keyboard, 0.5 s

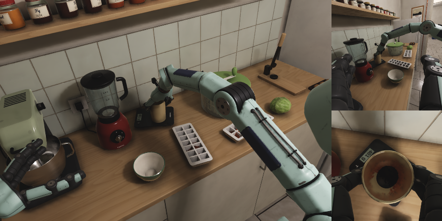R -114 700 998, -31 84 45, 83 1 56, 79, tips 0 -51 177, 15 50 178, -15 53 178. L -341 452 415, 57 7 82, 82 5 -58, 152, tips 0 92 177, 15 -91 178, -15 -91 178. Camera 806, -5 59 80, 100 9 0

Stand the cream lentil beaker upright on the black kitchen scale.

R> d5 r11 s5 q1 z17 thumb 0 -12 0 index 0 10 0 middle 0 9 0
